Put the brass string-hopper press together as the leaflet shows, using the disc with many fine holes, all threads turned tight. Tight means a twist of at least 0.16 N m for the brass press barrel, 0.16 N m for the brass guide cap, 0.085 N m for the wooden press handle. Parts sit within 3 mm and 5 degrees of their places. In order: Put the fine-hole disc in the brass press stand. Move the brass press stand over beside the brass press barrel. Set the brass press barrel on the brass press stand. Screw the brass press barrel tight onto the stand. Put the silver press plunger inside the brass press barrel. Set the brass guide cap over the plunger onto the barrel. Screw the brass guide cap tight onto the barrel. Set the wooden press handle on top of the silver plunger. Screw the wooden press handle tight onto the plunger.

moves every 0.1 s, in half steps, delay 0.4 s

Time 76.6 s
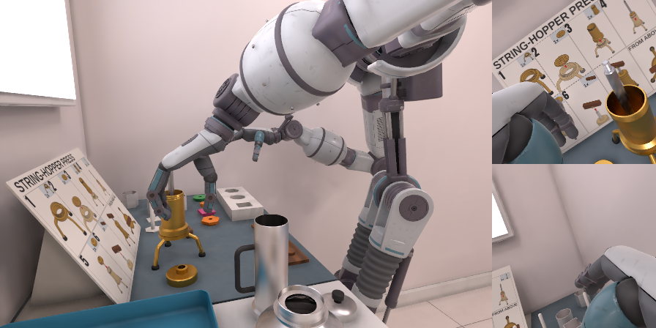C511 R492541528450553431413470540119t521486652i530630654m506630655e647563572 L469557401500600501596500530073t521490653i530397654m505397655e560460322

hold
hold
hold
L488512505
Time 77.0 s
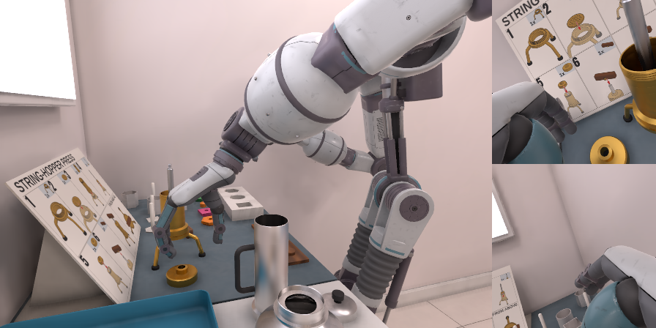C511 R492540528450553431413470540119t521486652i530630654m506630655e647563572 L472568396500600501591500542081t521494653i530392654m505392655e558462323

L476528513
L464550522
L459564525
L469570519
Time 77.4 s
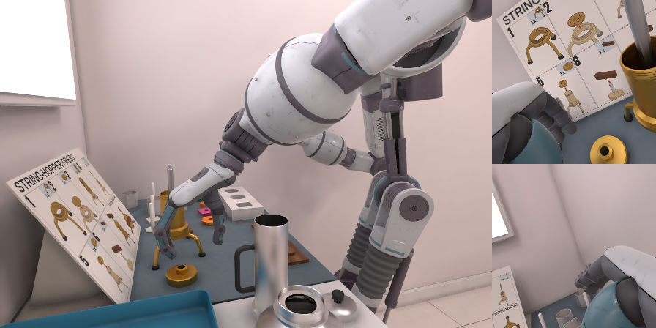C511 R492540528450553431413470540119t521486652i530630654m506630655e647563572 L472569396500600500591500542081t521493653i530392654m505392655e557462323

L485564509t500498500i500502500m500502500e459524523
L498544501t500494500i500506500m500505500
L502526499
L500510500t500495500i500505500m500505500
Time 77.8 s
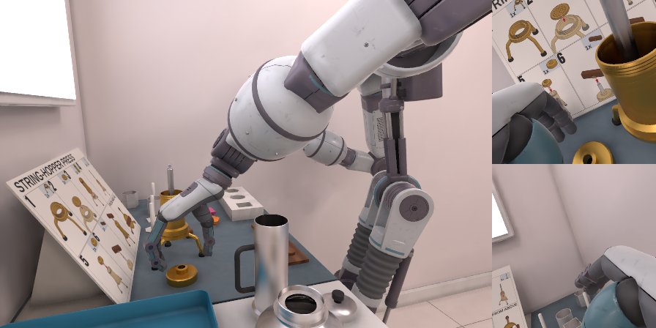C511 R492541528450553431413470540119t521486652i530630654m506630655e647563572 L465581400501600500591499542081t521493653i530392654m505392655e546468328

Lt500495500i500505500m500505500
Li500505500m500505500
Lt500496500i500505500m500505500
Lt500501500i501500500m500505500
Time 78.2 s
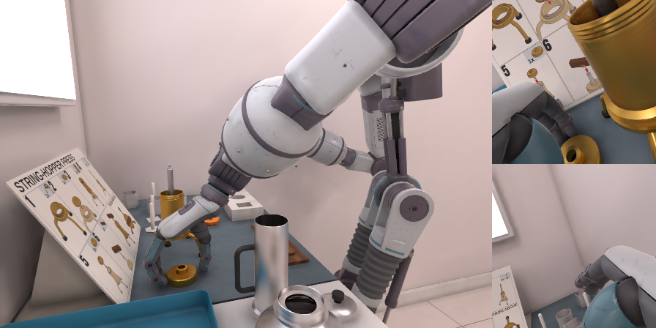C511 R492540528450553431413470540119t521486652i530630654m506630655e647564572 L465587400500600500591500542070t521488653i530397654m505397655e543470330

Li500499500m500506500
Lt500495500i500503500m500501499
Lt501482498i500511499m501504498
Lt502471496i500517498m501507498
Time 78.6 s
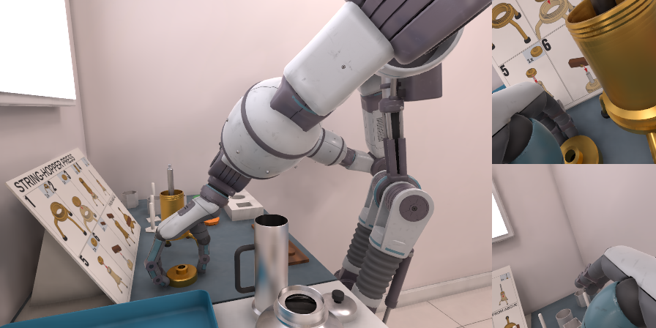C511 R492541528450553431413470540119t521486652i530630654m506630655e647564572 L464587401500600500591500542063t521485653i530401654m505402655e543470330

Lt502471495i500518497m501509498
Lt502470495i499520497m500511498
L500492500t502471495
L500478502
